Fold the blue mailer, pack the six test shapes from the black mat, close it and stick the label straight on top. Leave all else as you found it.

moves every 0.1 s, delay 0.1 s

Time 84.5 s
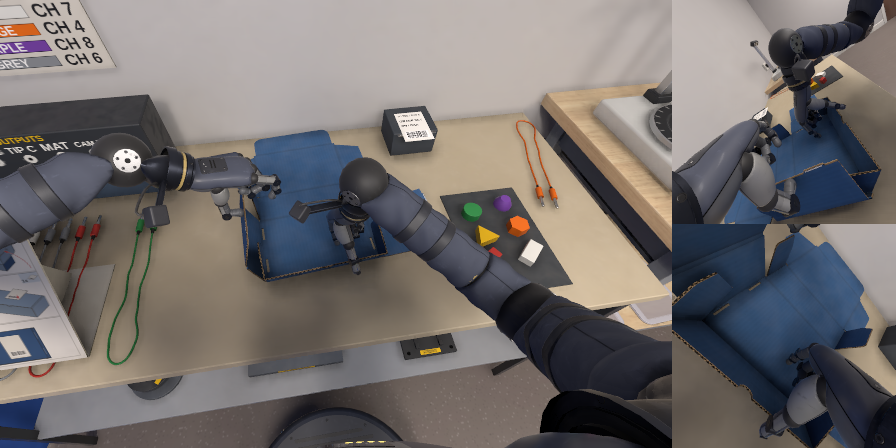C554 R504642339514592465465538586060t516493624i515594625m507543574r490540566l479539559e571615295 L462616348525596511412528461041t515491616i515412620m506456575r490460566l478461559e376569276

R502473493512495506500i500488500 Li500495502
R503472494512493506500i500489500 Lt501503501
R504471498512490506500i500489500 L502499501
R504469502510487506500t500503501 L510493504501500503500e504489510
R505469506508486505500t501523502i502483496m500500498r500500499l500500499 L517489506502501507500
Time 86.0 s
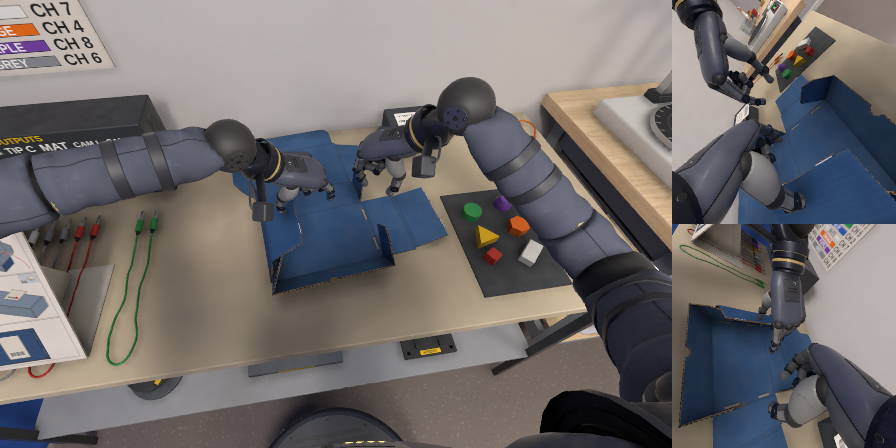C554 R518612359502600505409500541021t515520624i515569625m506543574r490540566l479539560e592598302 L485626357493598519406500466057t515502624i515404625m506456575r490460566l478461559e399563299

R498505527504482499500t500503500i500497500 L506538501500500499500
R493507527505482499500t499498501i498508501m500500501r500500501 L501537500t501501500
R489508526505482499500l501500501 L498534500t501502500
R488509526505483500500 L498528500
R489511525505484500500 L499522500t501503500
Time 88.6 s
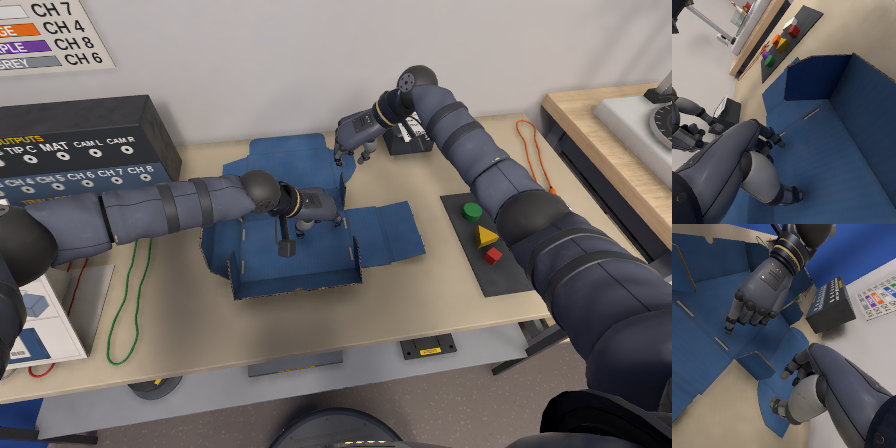C554 R505629390495597525402500481016t515524624i515569625m506543574r490540566l479539560e567592317 L489647357494598520406501467048t515497625i515410627m506456566r490459559l478459553e404575299

R489504491500504500500 L479493493500505500500t500505499i500495499m500500506l500501504
R494511495 L475500493500506500500m500500506
R497515499 L480506495499505500500m500500504r500500502l500500502
R499516500 L488510498r500500502
R501513500 L495513499499501501500r500500502
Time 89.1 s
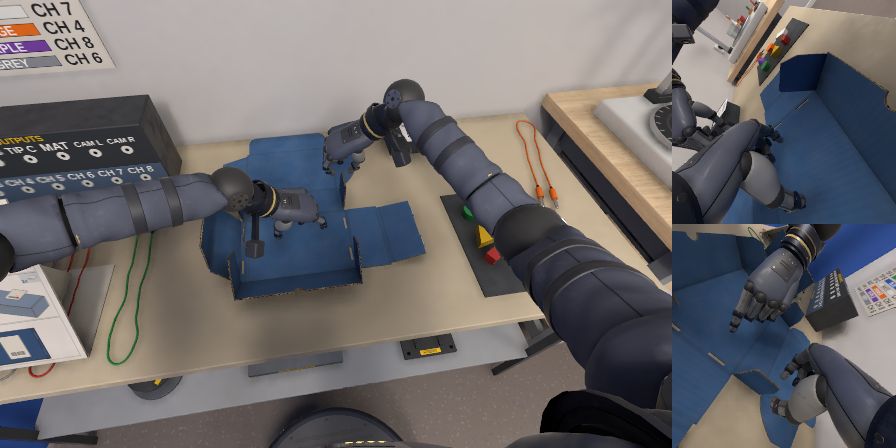C554 R501634387496597525401500486016t515524624i515569625m506543574r490540566l479539560e566595315 L478647354496598521403501475057t515502624i515404625m506456574r490460564l478460558e397574295

R501510500 L499513499r500500502l500500501
R500506499 L500510499
hold
R500502502 Lt501498501
hold
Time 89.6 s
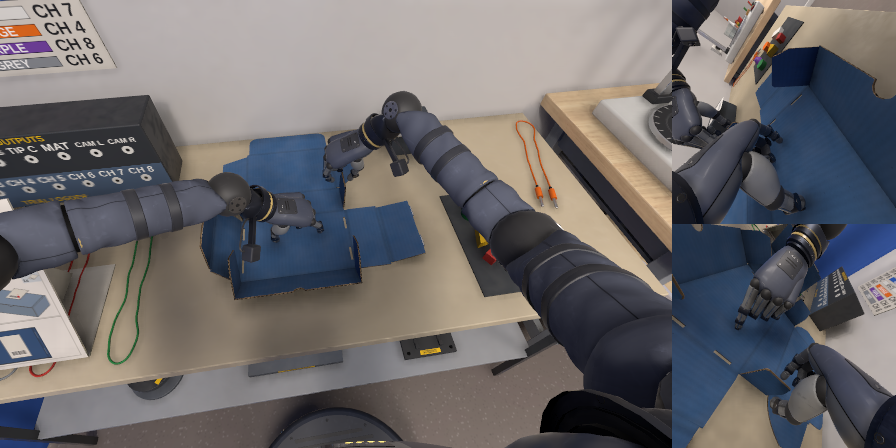C554 R501638388496597526401500486016t515524624i515569625m506543574r490540566l479539560e566596315 L478649355495598521403501476058t514504624i514405625m506456574r490460566l478461559e397575296

Rt500502500i500499500
Rt500505500i500496500 Lt502497501
R500501501t500505500 Li502498500
Rt500505500i500496500
Rt500504500i500496500 Lt502497501
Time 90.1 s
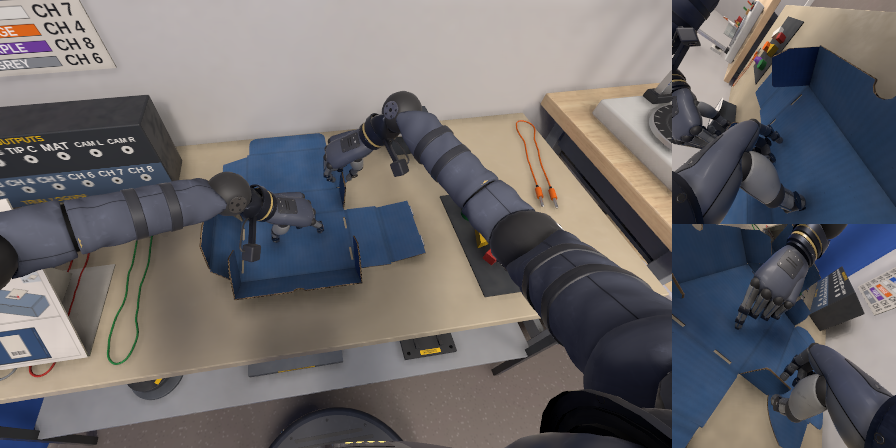C554 R501638388496597526401500486010t515529624i515565625m506543574r490540566l479539560e566596315 L478649355495598521403500475057t514503624i514405625m506456574r490460566l478460559e397575296

Rt500504500i500496500 Li502498500
Rt500504500i500496500 Lt502497501
Rt500504500i501496500
Rt500504500i501496500
Rt500504500i501496500 Lt502496500
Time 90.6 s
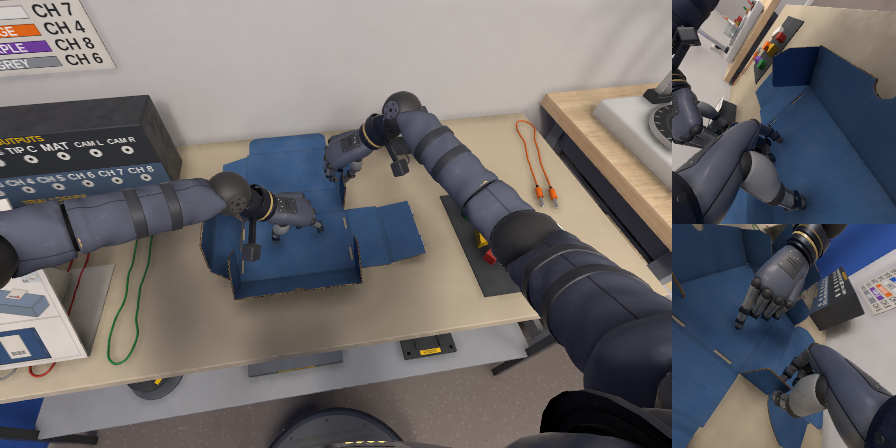C554 R501638388496597526401500486001t515535624i516559625m506543574r490540566l479539560e566597315 L478649355495598521403500475057t515503625i515405626m506456574r490460566l478460559e397575296

Rt500504500i500496500
Rt500504500i500496500
Rt500505500i500496500 Li502498500
Rt500505500i501495500
Rt500502499i500497499
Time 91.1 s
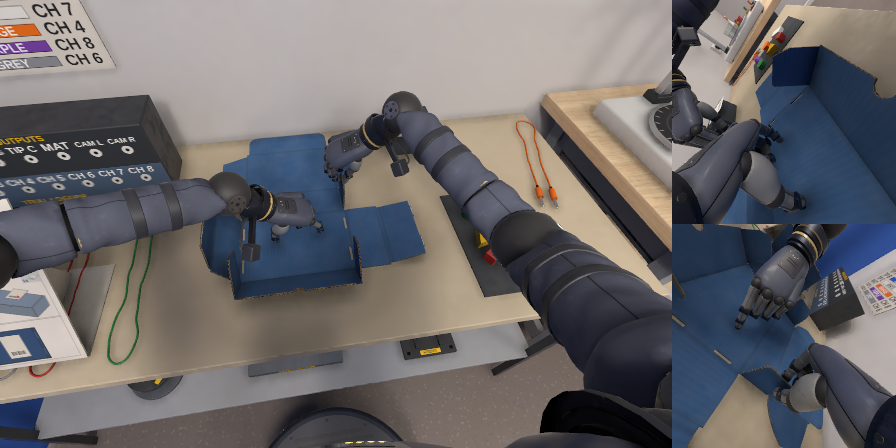C554 R501638388496597526401500486000t515540625i516555626m506543574r490540566l479539560e566597315 L477649355495598521403500475057t515503624i515404626m506456574r490460566l478460559e397575296

Rt501511495i502488495m500500498r500500498l500500498
Rt502520491i504480490m500500497r500500497 Lt502496501
Rt503526488i505476488l500500497
Rt503525489m500500497r500500497l501500497
Rm500500497r500500497 Li502498499
Rt503524489m500500497r500500497l501500498
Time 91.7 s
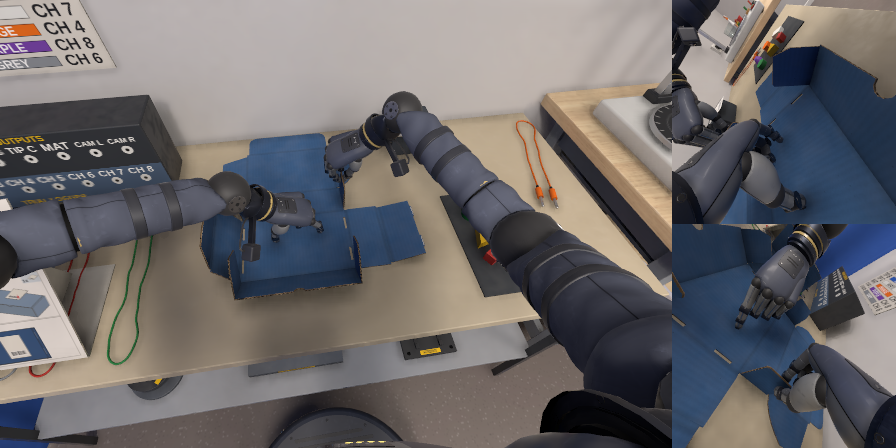C554 R501638388496597526401500486000t515541624i516553625m506543571r490540563l479539556e566597315 L477649355495598521403500475057t515503624i515404626m506456574r490460566l478460559e397575296

Rm500500497r500500497l500500498
Lt503495500
Rm500500497r500501497l500500498
hold
Rm500500497r500501498l500501498
